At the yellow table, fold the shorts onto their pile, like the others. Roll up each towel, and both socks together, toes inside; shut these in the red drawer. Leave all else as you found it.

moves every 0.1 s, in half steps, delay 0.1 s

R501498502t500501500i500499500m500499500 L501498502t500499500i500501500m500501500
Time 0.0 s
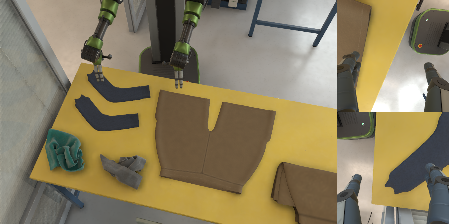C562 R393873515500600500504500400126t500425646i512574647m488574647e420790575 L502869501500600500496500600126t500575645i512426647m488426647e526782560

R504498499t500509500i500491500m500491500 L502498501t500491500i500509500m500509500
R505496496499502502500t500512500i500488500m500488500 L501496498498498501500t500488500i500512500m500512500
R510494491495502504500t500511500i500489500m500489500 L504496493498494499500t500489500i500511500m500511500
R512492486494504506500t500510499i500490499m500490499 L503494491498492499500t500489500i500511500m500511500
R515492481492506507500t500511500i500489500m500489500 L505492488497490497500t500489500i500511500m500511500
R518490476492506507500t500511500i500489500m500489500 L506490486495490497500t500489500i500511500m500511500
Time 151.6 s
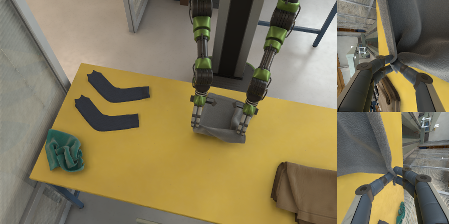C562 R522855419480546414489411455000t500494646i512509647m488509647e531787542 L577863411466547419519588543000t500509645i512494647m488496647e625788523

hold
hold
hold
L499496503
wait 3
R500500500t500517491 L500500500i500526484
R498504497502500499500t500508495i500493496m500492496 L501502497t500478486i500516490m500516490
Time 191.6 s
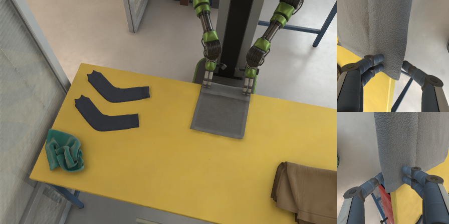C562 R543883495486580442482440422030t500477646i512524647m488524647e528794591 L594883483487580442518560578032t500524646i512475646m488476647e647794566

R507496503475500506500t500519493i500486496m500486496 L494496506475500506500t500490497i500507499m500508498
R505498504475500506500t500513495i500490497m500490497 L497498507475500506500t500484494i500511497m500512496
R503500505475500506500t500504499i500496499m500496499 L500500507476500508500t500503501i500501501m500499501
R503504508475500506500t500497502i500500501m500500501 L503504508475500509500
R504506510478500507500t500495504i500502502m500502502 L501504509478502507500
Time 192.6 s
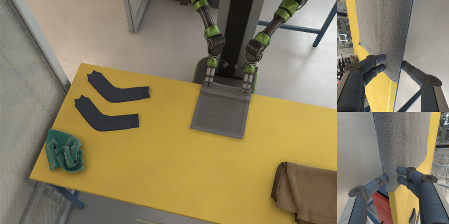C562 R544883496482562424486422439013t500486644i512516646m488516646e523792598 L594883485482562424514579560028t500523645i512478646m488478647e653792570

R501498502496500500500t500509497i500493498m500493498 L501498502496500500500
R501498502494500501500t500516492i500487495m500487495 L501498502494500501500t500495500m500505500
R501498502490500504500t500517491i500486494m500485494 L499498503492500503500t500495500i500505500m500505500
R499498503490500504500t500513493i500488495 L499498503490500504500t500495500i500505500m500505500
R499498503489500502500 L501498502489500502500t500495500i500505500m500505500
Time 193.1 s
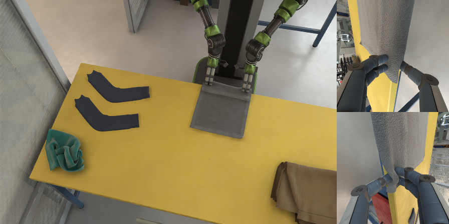C562 R544883496481559422487419442001t500493641i512511644m488512645e522792598 L594883485481559422514581558015t500516645i512484647m488484647e654792571

R499498503489500502500 L501498502489500502500t500495500i500505500m500506500
R501498502489498502500 L501496502489500502500t500495500i500505500m500506500
R501498502489498502500 L499496503490500504500t500495500i500505500m500506500
R500498500489498502500 L501498502490500504500t500495500i500505500m500507499
R498498501492500503500t500512494 L501498502492500503500t500494500i500506500m500507499
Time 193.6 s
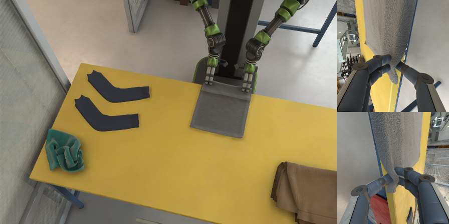C562 R544882496481553417488415449000t500494641i512511644m488511645e521792599 L594882485480553417512585552004t500510646i512489647m488490648e656791571

R500498500494500501500 L501498502494500501500t500498499i500507499m500508499
Li500509499m500506499
Li500510498m500504498
Lt500490496i500507496m500508496
Lt500482492i500512493m500514493
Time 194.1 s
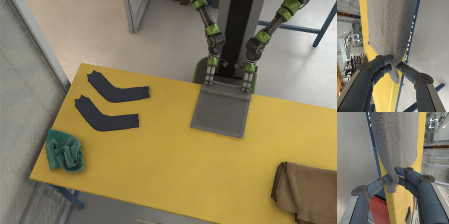C562 R544882496481550415489413451000t500494641i512511645m488511645e521792599 L594882485480550416511587549003t500512647i512493649m488493648e657791571

Lt500475487i500518490m500520490
Lt500475487i500519490
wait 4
R500500500 L500502500
hold
hold
hold
R501500506 L502500503
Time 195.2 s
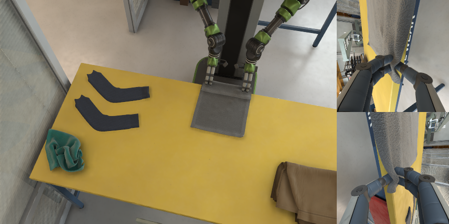C562 R544882496481550415489413451000t500494641i512511645m488511645e521792599 L594882485480550416511587549000t500509646i512493647m488494647e656791571

R503500512 L504500510
R504498521503500501500 L506500520502500499500
R505496527504500500500 L507498526503498498500
R506494529508500497500 L508496528508498497500
R507494526510500496500 L507494526511500498500
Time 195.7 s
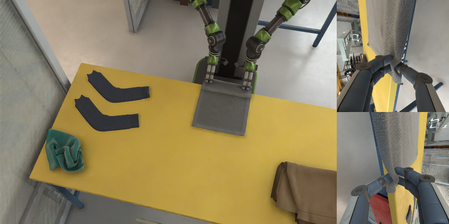C562 R545882499481551416489414450000t500494641i512511645m488511645e519791601 L595882488481551416512586550000t500509646i512493647m488494647e658791572

R504492518512502497500 L503490517512500497500
R501488509517502497500 L504488510516500495500
R499482503523500495500 L501482502522500493500
R499478498529500494500 L500478500529500494500
R500474496532500492500 L498474497533500493500
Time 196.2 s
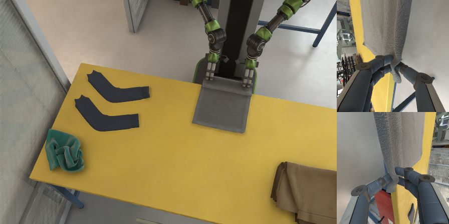C562 R545879502482563424486422439000t500494641i512510644m488511645e519791603 L595879491483563424514578561000t500509646i512493647m488494647e659790573

R499474494534500490500 L497474495535500492500
R498474489534500490500 L495474489535500492500
R498474485537500491500 L495474484534500490500
R496474479537500491500 L494474480534500490500
R496476474537500491500 L494476475537500491500
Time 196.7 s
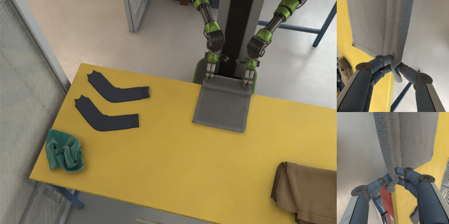C562 R545874500487581443482441421000t500493642i512510644m488511645e525793597 L595874489487581442518559579000t500509646i512493647m488494647e651792570

R494480471535500492500t500513494 L494480471537500491500
R492486472535500492500 L494486471537498491500
R492492472535500492500 L494492471536498489500
R494498471537500491500i500489496 L494498471536500489500
R493502469537500491500 L493502469535500492500
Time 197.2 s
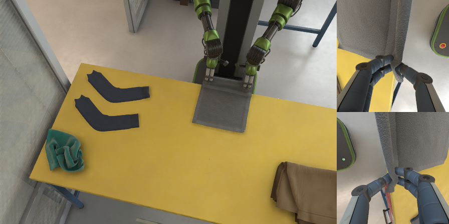C562 R544872495491593463479462410000t500493642i512510644m488511645e530794585 L594872484492593463520538590000t500509646i512493647m488494647e642794560

R493506469536502489500 L493506469535500492500
R492508472534502490500 L492508472535500492500
R493510474532500492500t500514493 L493510474532500492500
R493510478531500493500 L495510477531500493500
R494512480529500494500 L496512479528500492500
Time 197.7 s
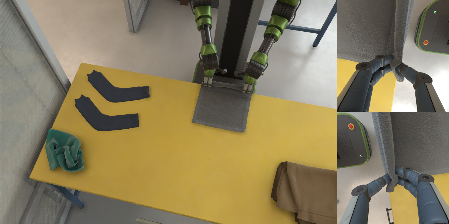C562 R543874489497599488477487403000t500493642i512510645m488511645e532793564 L592874478497599487522513597000t500509646i512493647m488494647e631793542

R496512482525500494500m500488495 L496512482526500493500
R496512486523500495500 L496512486522500493500
R496510490518500496500 L498510489518500496500
R499506494512500497500 L499506494512500497500
hold
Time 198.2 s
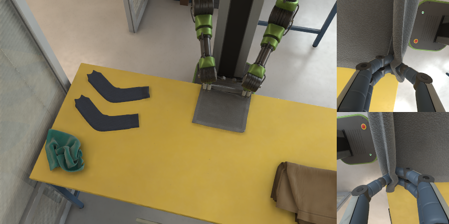C562 R542877486501600506477506403000t500493642i512510645m488510644e533788546 L592877474501600505522494597000t500509646i512493647m488494647e623789525

R500500500
hold
L501500502500500500500
hold
hold
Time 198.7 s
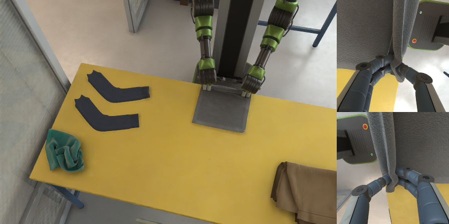C562 R542877486501600506477507403000t500493642i512510645m488510644e533788544 L592877474502600507522493597000t500509646i512493647m488494647e623788524

Rt500511494i500491496m500490496 Lt500480490i500515493m500516492
Rt500501499i500499499m500499499 Lt500493495i500503497m500503496
Rt500488502i500509501m500508501 Lt500508499i500490499m500489499
R501500502t500484503i500512502m500511502 Lt500514500i500485500m500485500
Rt500483503i500512502m500512502 L498500501t500515501i500485500m500485500
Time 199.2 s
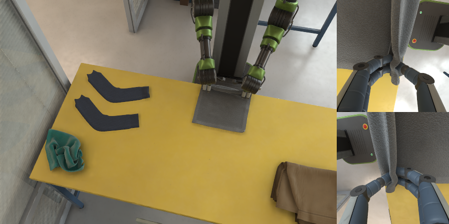C562 R542877486501600506477507403009t500488643i512514645m488514645e533788544 L592877474502600507522493597006t500512644i512489646m488489646e623788524

Rt500491502i500507501m500507501 Li500491500m500491500
Ri500502501m500502501 Lt500503500i500497500m500497500
hold
L501498502t500499500
R499498498 L500498500t500494498i500503499m500504499
R498498497 L501498497t500490497i500507498m500507498
R499498494t500501500 L499500494m500507498
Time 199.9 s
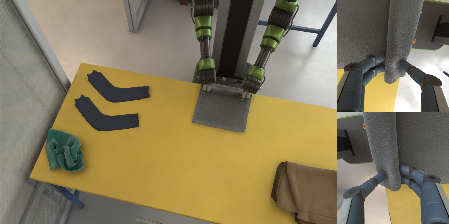C562 R542877486501600506477507403029t500475646i512522647m488522647e533788544 L591877474502600507522493597027t500523645i512478646m488478646e623788524

R497500492 L497500492t500496499i500503499m500503499
R499500491 L497500492498500501500t500500501i500501501
R498498489498500501500t500501500 L496498490t500502501i500499501m500499501
R497498488 L498498489497500499500t500503501
R496498486496500500500 L498498485496500500500t500502501
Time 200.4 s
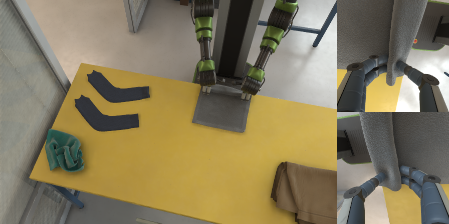C562 R541877484501600506477507403028t500476646i512522647m488522647e533787542 L591878472501600506522494597016t500516644i512483645m488484645e622787522

R494500480 L494498480i500499501
R492500476496500500500 L494498475496500500500t500501501m500499501
R493498474494500501500 L493498474496500500500
R493498474 L493498474494500501500
R494498475494500501500 L494500475494500501500
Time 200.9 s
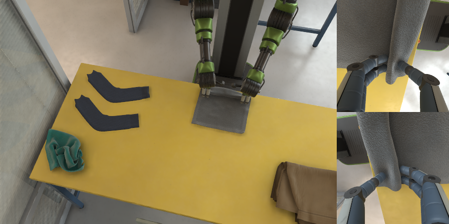C562 R540877479501600504477504403028t500477646i512522647m488522647e532785538 L590877468501600504522496597020t500519645i512482646m488482646e620785519

R494498480492500503500 L496498482492500503500m500501500
R497496488490500504500 L497496488490500504500
R499492494488500503500 L499492494488500503500
R499484498483500503500 L501484497483500503500
R500476500480500506500 L500478500479500504500
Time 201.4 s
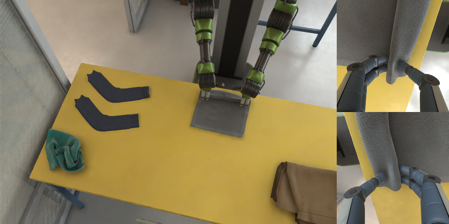C562 R539877475499600497477497403028t500477646i512522647m488522647e532786540 L589877463499600497522503597020t500519645i512482646m488483647e621786520

R501472502475500506500 L500472500475500506500
R502472503474500507500 L500472504474500507500
R501474506474500507500 L501474506474500507500t500504500i500496500m500496500
R502478511474500507500 L502478511474500507500m500495500
R503482517472500508500 L504482514472500508500
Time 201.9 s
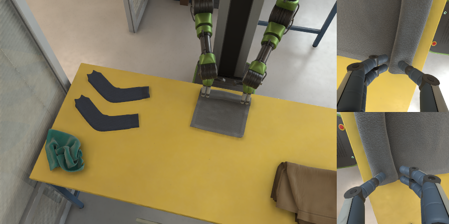C562 R539872475495598480478479405028t500477646i512522647m488522647e532791554 L589872463495598479522521595023t500521645i512480646m488481647e627791533

R505486523471500506500 L506484520471500506500
R507488526469500507500 L507486526471500506500
R509490530469500507500 L507490531469500507500
R507494531469500507500 L508494532469500507500
R508498532471498506500 L510498534469500507500
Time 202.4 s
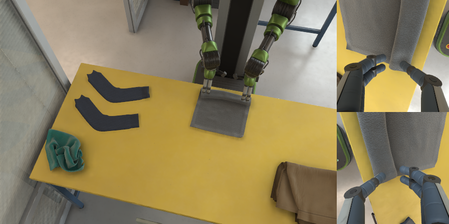C562 R540869478491592462479460411028t500477646i512522647m488522647e532794568 L589869466492592462520539590028t500523645i512478647m488478647e633794546

R508500535471500506500 L508500535472500508500
R509504537472500508500 L509504537472500508500
R511506540472500508500 L510506539471500506500
R509506537474500507500 L510508539474502507500
R508506532479500504500 L508506532478502507500
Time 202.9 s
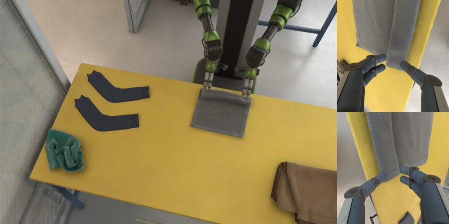C562 R541869485486581444482442421028t500477646i512522647m488522647e530794585 L591869473487581443518558579028t500523645i512478647m488478647e642794560

R505504523485500502500 L505504523486500504500
L503502512492500503500
hold
L501500502
hold
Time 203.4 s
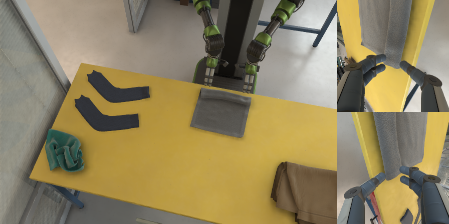C562 R542870489485575435483434427028t500477646i512522647m488522647e527794592 L592870477485575435517567573028t500523645i512478647m488478647e647793567

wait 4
L499500503
hold
hold
hold
R500500500504500500500 L500500500503500498500
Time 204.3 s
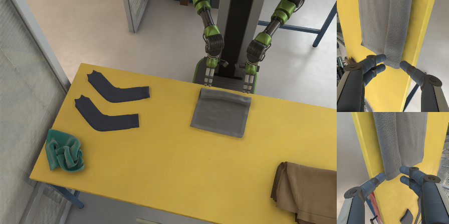C562 R542870489485575436483434427028t500477646i512522647m488522647e527794592 L592870477485575435517567573028t500523645i512478647m488478647e647793567

R500504496509498499500 L500502496510500496500
R497506492518498496500 L498504489518500496500
R497510488525500494500 L499508487526500493500
R496510486528500492500 L498510485531500493500
R497512483531500493500 L496512486531500493500
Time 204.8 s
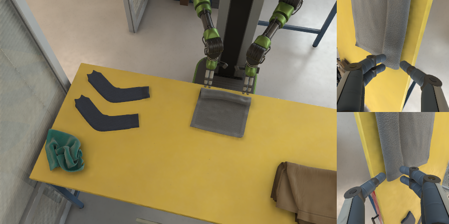C562 R542872487487583445482444419028t500477646i512522647m488522647e529794585 L592872475488583445519556581028t500523645i512478647m488478647e642794561

R496512486529500494500 L496512486529500494500
R497514488529500494500 L497512488528500492500
R497514492525500494500 L499514491526500493500
R497514492525500494500 L499514494525500494500
R499514494522500493500 L499514494522500493500
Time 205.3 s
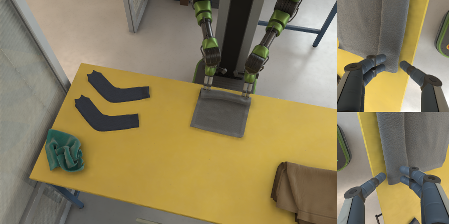C562 R541875485491592461480460410028t500477646i512522647m488522647e531794574 L591875473491592462521539590028t500523645i512478647m488478647e636794552

R499514494520500494500 L499514494520498494500
R500514496518500496500 L498514497518500496500
R501512497517500497500 L499512498517500497500
R500510500512500497500 L500510500514500496500
R500506500511500498500 L500506500
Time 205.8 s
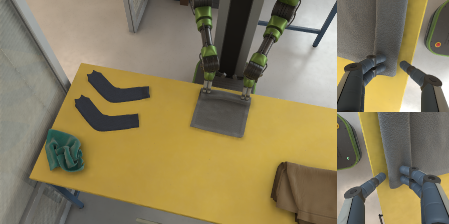C562 R541878484494597475479474406028t500477646i512522647m488522647e532793564 L591878472494597475522526594028t500523645i512478647m488478647e631793542

L501504502506500499500
Ri500500499
R499500503m500500499
hold
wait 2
R501502502
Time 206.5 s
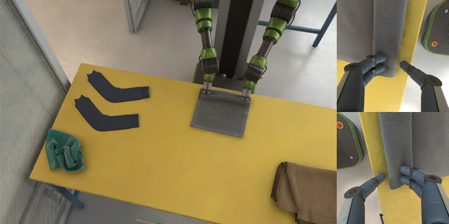C562 R541879484495597478479478405028t500477646i512522646m488522646e532793561 L591879472495598478522522595028t500523645i512478647m488478647e630793539

L501502502m500501500
R501502502
R499502503499502498500 L501502502
R500502504m500501501 L499502503
R501502506 L500502504498500501500
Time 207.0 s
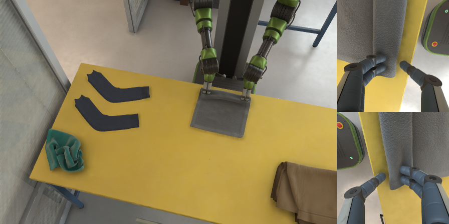C562 R541879484495597478478477405028t500477646i512522646m488522646e532793561 L591879472495597478522522595028t500523645i512478646m488478647e630793539

R503502508 L501500509
R503500512498500501500i500499501 L503500512
R504502518m500499500 L503502517497500499500
R505502523497500502500 L506502520i500501500
R505504523496500500500 L506504525496500500500
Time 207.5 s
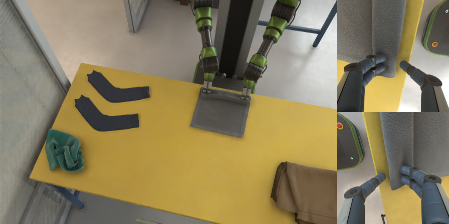C562 R542879486495597477478476405029t500477646i512523647m488523647e532793563 L591879474495597477522524595028t500523645i512478646m488478647e631793541

R505504523496500500500 L506504525
R505506523496500500500m500498500 L507504522494500501500
R506506520494500501500i500498499 L504504518492500503500
R506506520490500504500 L503506517490500504500
R504506518488500503500i500498499 L503506517488500503500
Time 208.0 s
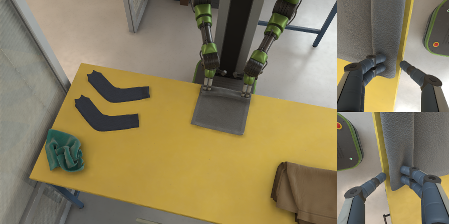C562 R543880490494596472478471407028t500477646i512523647m488523647e532794570 L592880478494596472522529593028t500523645i512478647m488478647e634794548

R504506518484500505500m500498499 L505506516483500503500
R503508517480500506500 L506506517480500506500i500502500
R503508517477500505500 L506508517477500505500
R503508517474500507500m500498500 L506508517475500506500
R503510517471500506500 L505510516472500508500m500502499
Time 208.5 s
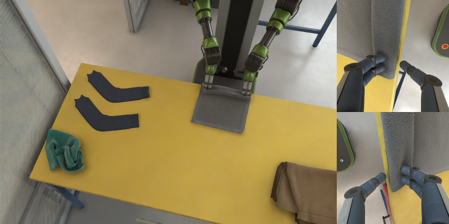C562 R543881492491591460479459411028t500477646i512522647m488522646e531795578 L593881481491591460521541589029t500523645i512477647m488477647e638795555

R503510517469500507500i500497500 L504510514469500507500
R502510515471500506500 L503510512469500507500i500503500
R503510512474500507500 L503508512474500507500
R501508509480500506500 L504506510480500506500
Ri500496499 L501504506m500503500
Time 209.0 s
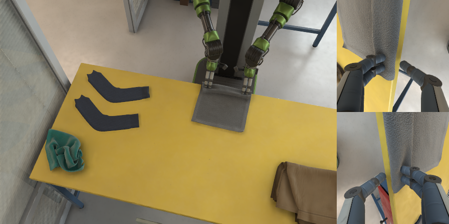C562 R544882494487581442481441421029t500477646i512523647m488523647e528794589 L593882483487581443518559579029t500523645i512477647m488477646e645794564

Rm500496500 Li500504499
hold
Rm500496499
hold
R500504504500500500500i500496499 L501502502500500500500
R501506506494500501500 L502504503494500501500i500503499
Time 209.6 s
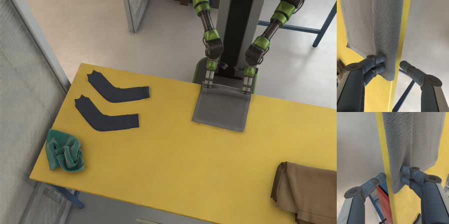C562 R544882494486578439482438424028t500477646i512523647m488522647e527794591 L593882483486579440517562577028t500523645i512478647m488478647e647794566

R501506509486500504500i500495498 L503506508485500502500
R502508511480500506500 L504506510479500504500
R501508513477500505500 L503508512475500506500i500503499
R502508515475500506500i500496499 L503508512474500507500
R501508513474500507500 L503508512474500507500
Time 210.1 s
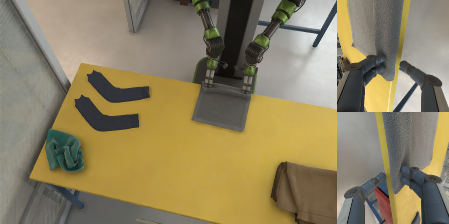C562 R544883495484570431484429432027t500477646i512522646m488522647e525793596 L594883484484570431516571568028t500523645i512478647m488478647e651793569

R501510513474500507500 L505508511472500508500
R503510512474498507500 L505510511472502508500m500503499
R502510511475500506500i500497500 L504510510474500507500
R502510511478500507500 L504508510477500505500
R501506509484500505500 L503506508485500502500
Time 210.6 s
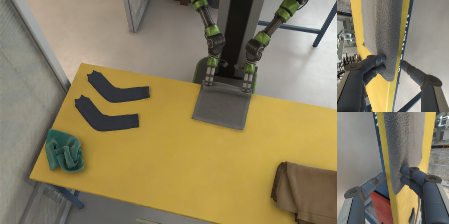C562 R544884497481555419487416447028t500477646i512522646m488522647e521792599 L594884486481554418512584553027t500523645i512478646m488478647e656792570

hold
hold
hold
hold
R499500498t500505500i500494500m500494500 L499498498t500497501i500505500m500505500
R498498497m500495500 L501496497t500496500
